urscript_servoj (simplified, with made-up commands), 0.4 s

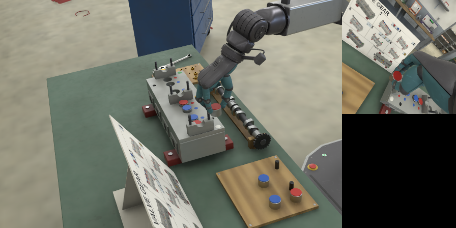R joints -20 99 228 -14 -64 23, 817 261 212, 1 0 -100, 100 0 1, 24, tips 15 28 122, 24 67 123, 6 67 123, -8 28 65, -17 31 57. Torso joints 626. Base. Camera 1156 1193 850, -19 -82 -55, -95 29 -12
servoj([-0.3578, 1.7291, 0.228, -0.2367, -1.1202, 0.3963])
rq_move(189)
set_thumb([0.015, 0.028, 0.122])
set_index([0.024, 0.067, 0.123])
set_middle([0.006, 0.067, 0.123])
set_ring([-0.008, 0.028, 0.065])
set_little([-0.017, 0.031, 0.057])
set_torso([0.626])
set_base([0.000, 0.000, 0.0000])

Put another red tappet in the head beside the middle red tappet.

servoj([-0.2120, 1.7351, 0.211, -0.1474, -1.1101, 0.2348])
rq_move(230)
set_thumb([0.016, 0.041, 0.118])
set_index([0.023, 0.060, 0.122])
set_middle([0.006, 0.060, 0.120])
set_ring([-0.008, 0.028, 0.063])
set_little([-0.016, 0.031, 0.058])
set_base([0.000, 0.000, -0.0001])
